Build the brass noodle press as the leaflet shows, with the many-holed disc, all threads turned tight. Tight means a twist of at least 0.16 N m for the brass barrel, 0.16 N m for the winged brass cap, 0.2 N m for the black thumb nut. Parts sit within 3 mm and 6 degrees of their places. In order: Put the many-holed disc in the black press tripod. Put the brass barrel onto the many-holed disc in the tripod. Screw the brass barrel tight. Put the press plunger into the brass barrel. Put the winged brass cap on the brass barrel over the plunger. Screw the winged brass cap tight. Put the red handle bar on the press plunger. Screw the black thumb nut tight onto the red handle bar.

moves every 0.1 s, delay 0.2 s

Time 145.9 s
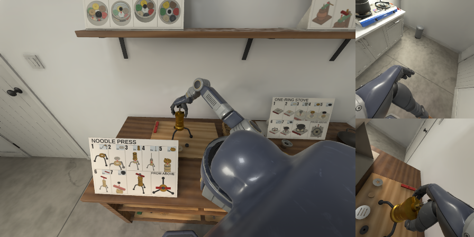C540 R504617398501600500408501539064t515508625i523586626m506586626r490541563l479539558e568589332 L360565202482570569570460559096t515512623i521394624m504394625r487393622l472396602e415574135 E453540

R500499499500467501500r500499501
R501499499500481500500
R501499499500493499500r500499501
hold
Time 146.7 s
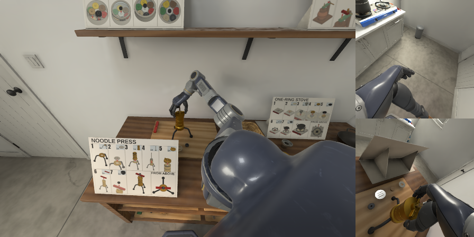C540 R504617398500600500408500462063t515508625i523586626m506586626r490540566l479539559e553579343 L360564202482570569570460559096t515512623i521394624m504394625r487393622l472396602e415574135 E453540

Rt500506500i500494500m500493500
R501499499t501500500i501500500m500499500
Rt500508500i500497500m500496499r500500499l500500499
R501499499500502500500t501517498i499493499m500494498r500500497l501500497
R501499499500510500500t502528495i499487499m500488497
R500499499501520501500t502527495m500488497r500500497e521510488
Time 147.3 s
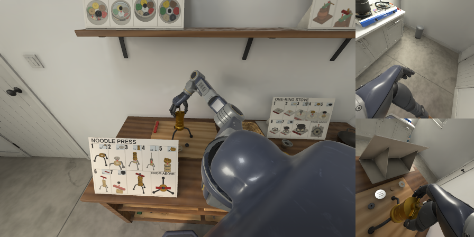C540 R504617398500600500407500462059t515509625i524584626m506583625r490540566l479539559e553579343 L360564202482570569570460559096t515512623i521394624m504394625r487393622l472396602e415574135 E453540

R500500499501534500500t502529494i499484498m500484497r500500497l501500498
R500500499500545500500l500500498
R500500499500549500500t502529494r500500497l500500498e531517474
R500500499500550500500r500500497l500500498
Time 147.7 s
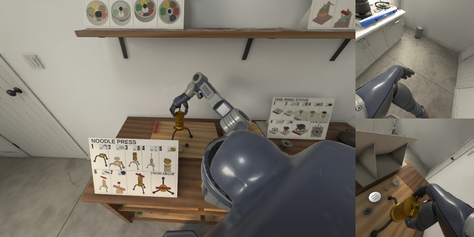C540 R504617398501600501400501492055t515513624i524582625m506582625r490540562l479539556e562584337 L360565202482570569570460559096t515512623i521394624m504394625r487393622l472396602e415574135 E453540

R500500499500549501500
R500500499501547501500r500501498l500501498e505514489
R500500499501540500500
R499500499500532500500
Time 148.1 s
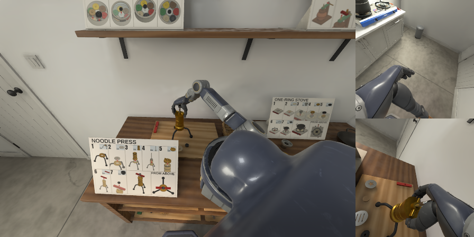C540 R504617399501600500421501561054t515512625i524581625m506581625r491540559l479539554e572590328 L360565202482570569570460559096t515512623i521394624m504394625r487393622l472396602e415574135 E453540

R499500500500526500500t503530494r499501499l500501499
R500501500500521500500
R500501499500519500500
R500501499499519500500t505531494r500501499l500501499
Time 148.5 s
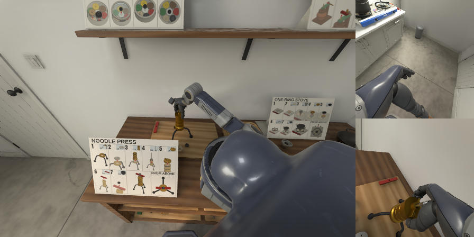C540 R504617399501600501461500592054t514512624i524581625m506581625r490541558l479540552e571593328 L360565202482570569570460559096t515512623i521394624m504394625r487393622l472396602e415574135 E453540

R500501500499519500500
R501501500500519500500e490497509
R501501499500520500500t507531494r500501499
R501501499500519500500
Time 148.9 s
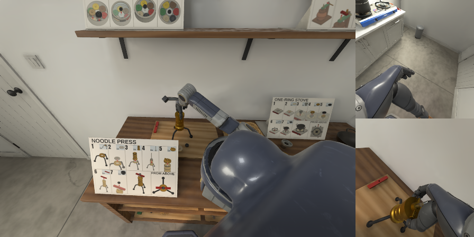C540 R504618399501600501489500599054t512512624i525581625m506581625r490542557l478542551e568593330 L360565202482570569570460559096t515512623i521394624m504394625r487393622l472396602e415574135 E453540

R501501500499513500500t509531493i497486498
hold
Rt511531494
hold
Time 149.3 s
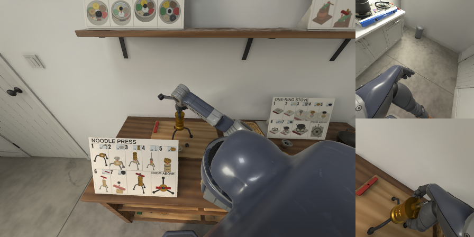C540 R504617399500600501513499599054t511512624i525581625m507581625r490543556l478542551e564592333 L360565202482570569570460559096t515512623i521394624m504394625r487393622l472396602e415574135 E453540

hold
R500501499500508500500
R500501499500514500500
R500501500500511500500
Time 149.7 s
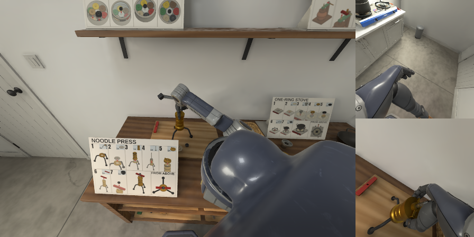C540 R504617399501600500514500599055t513512624i524581625m507581625r490543556l478542551e564592333 L360565202482570569570460559096t515512623i521394624m504394625r487393622l472396602e415574135 E453540

Rt512531493e497497503
hold
hold
Rt514531493m498484496
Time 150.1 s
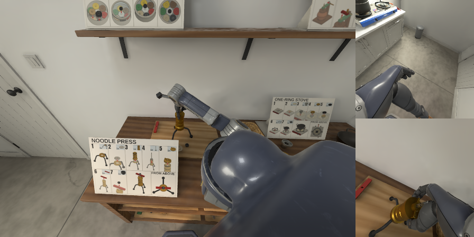C540 R504617399501600501526499597054t511512624i524581625m507581625r490543556l478542551e561592335 L360565202482570569570460559096t515512623i521394624m504394625r487393622l472396602e415574135 E453540

R501501499
hold
Rt514531493
R501501500500503500500
R501501500500506500500
R500502500500509500500
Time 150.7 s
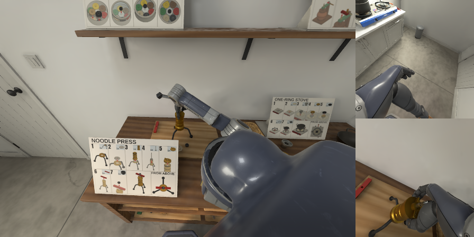C540 R504617399501600501525499597055t513512624i524581625m506581625r490543556l478542551e561592335 L360565202482570569570460559096t515512623i521394624m504394625r487393622l472396602e415574135 E453540

Rt514532493i497486498
R502501499t505530494
hold
Rt503530494
